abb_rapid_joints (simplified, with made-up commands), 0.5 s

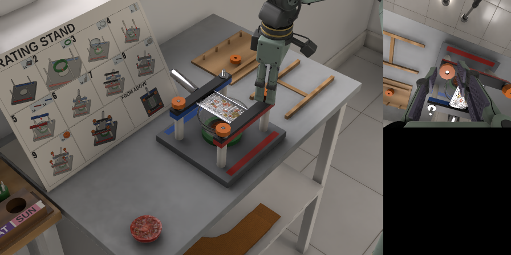R joints 40 105 -61 131 -60 100 -119, 492 154 146, 0 0 -100, -59 81 0, 40. Torso joints 583. Base. Camera -204 772 882, 63 -38 -68, -51 -86 0
MoveAbsJ [40.2,104.9,-61.4,131.2,-59.6,100.3,-118.5], v10, fine, tool0;
g_MoveTo 40.2;
Set_torso [582.8];
Set_base [0.0,0.0,0.0];

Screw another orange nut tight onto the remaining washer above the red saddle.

MoveAbsJ [41.4,106.9,-62.1,131.2,-58.7,98.2,-126.8], v20, fine, tool0;
g_MoveTo 21.2;
Set_base [0.1,-0.1,0.0];
